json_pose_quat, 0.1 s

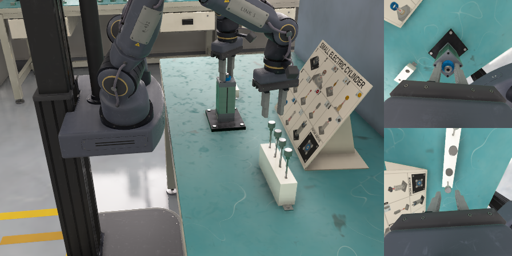R 459 -304 184, 0 0 -100, -98 -20 0, 35. L 390 3 172, 0 -1 -100, -75 -66 1, 30. Base. Camera 136 -1270 680, 9 87 -48, 99 -11 -1
{"right": {"position": [0.459, -0.304, 0.184], "rotation": [0.001, -0.774, 0.634, 0.001], "gripper": 0.035}, "left": {"position": [0.390, 0.003, 0.172], "rotation": [0.003, 0.911, -0.413, 0.000], "gripper": 0.030}, "base": [0.000, 0.000, 0.000]}

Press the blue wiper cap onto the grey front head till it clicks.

{"left": {"position": [0.390, 0.004, 0.167], "rotation": [0.001, 0.911, -0.412, 0.000], "gripper": 0.000}}
